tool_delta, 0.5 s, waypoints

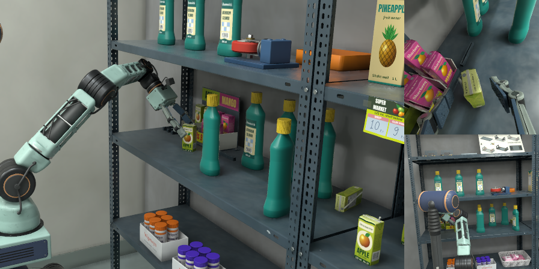R -39 454 1797, 63 70 -33, -46 0 -89, 75. Base. Camera 532, 1 25 97, 100 -3 0

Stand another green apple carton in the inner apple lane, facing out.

R502501500507501495501 B500500500
